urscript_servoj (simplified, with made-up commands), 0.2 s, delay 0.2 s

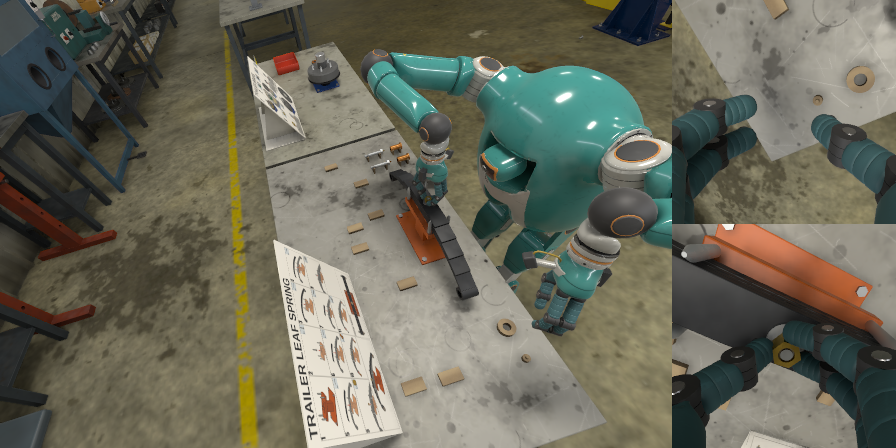R joints 118 51 -81 121 -76 82 165, 357 -43 181, 1 0 -100, -34 94 0, 7, tips 0 -14 145, 12 8 146, -12 12 147. L joints 90 111 -54 132 -81 86 -86, 387 372 254, 28 13 -95, -64 -71 -28, 35, tips 0 27 146, 12 -25 147, -12 -25 147. Torso joints 442. Base. Camera 748 468 864, -13 -63 -77, -91 38 -17
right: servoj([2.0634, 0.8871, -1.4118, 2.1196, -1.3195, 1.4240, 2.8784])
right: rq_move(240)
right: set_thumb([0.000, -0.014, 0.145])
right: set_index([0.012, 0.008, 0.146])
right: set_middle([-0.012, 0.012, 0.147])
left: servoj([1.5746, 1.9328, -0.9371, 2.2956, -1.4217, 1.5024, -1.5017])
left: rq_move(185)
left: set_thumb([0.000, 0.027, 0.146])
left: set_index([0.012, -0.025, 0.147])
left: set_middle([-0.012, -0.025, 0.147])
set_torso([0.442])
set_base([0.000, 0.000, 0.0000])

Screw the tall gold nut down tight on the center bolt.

right: servoj([2.0637, 0.8867, -1.4108, 2.1159, -1.3190, 1.4252, 2.8721])
right: rq_move(212)
right: set_thumb([0.000, -0.022, 0.145])
right: set_index([0.012, 0.019, 0.146])
right: set_middle([-0.012, 0.020, 0.147])
left: rq_move(184)
left: set_thumb([0.000, 0.026, 0.146])
left: set_middle([-0.012, -0.025, 0.146])
